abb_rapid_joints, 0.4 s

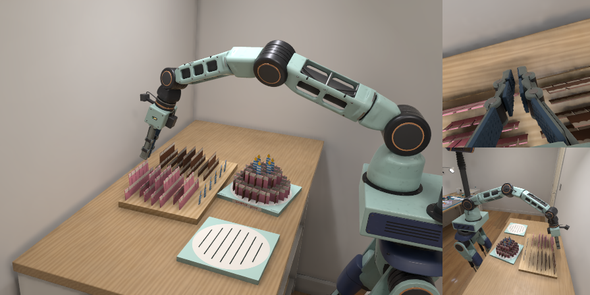R joints -4 65 -31 53 39 50 -26, 782 -114 95, 35 -1 -94, -3 -100 0, 9. Torso joints 397. Base. Camera 206 1111 669, 23 -90 -37, -96 -28 6
MoveAbsJ [-3.6,64.7,-30.7,53.4,38.8,49.6,-25.5], vmax, fine, tool0;
g_MoveTo 8.8;
Set_torso [397.3];
Set_base [0.0,0.0,0.0];

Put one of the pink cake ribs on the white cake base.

MoveAbsJ [-3.5,65.3,-30.3,53.4,38.8,48.9,-25.7], vmax, fine, tool0;
g_MoveTo 9.4;
Set_torso [434.2];
Set_base [0.1,-0.1,0.0];
